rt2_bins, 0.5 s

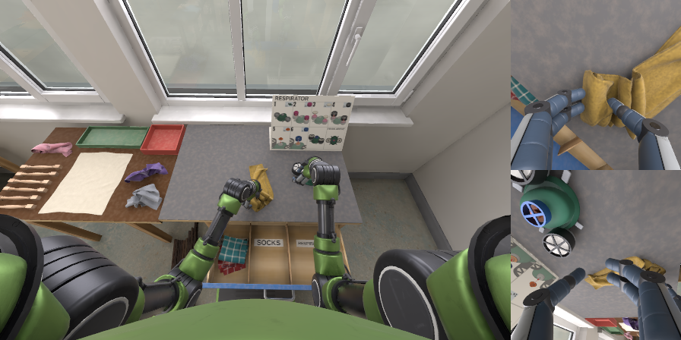R 530 -195 892, 25 27 -93, -92 37 -14, 29, tips 0 -24 145, 12 22 147, -12 23 147. L 446 15 794, 1 -1 -100, 74 -67 1, 30, tips 0 24 145, 12 -23 147, -12 -23 146. Base. Head 0 57. Camera 103 -1 1601, 54 0 -84, 0 -100 0

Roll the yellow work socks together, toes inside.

0 128 128 128 128 128 128 195 128 128 128 128 128 128 128 128 128 120 136 136 86 83 132 193 128 128 128 128 128 128 128 128 128 128 128 128 128 128
